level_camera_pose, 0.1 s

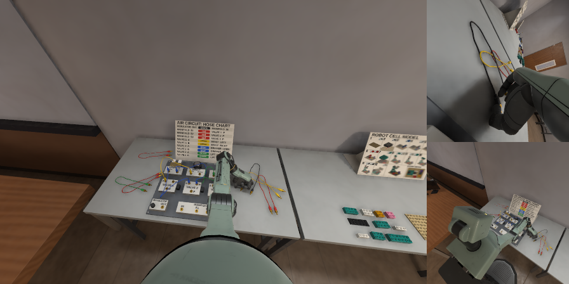R 191 886 479, 3 91 -41, 100 -5 -5, 11, tips 22 35 129, 23 78 131, 8 52 89, -14 48 79. Base. Head 3 44. Camera 889, 0 70 72, 100 0 0
R548722370503591459600495495011t500500500i500500500m500500500r500500500 B500500500 E500500

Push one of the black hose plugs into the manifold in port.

R548722370503591459600495496011
